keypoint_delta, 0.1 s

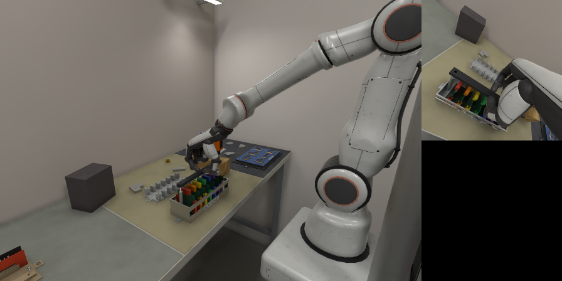R -35 373 761, 0 100 -1, -81 1 58, 4, tips 24 49 154, 25 84 156, 9 64 89, -15 60 80, -31 59 72. Base. Camera 494, 0 30 95, 100 1 0

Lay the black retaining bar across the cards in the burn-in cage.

R500511499497501504504501499t501509496i502490495m500500500r500500500l501500501 B500500500
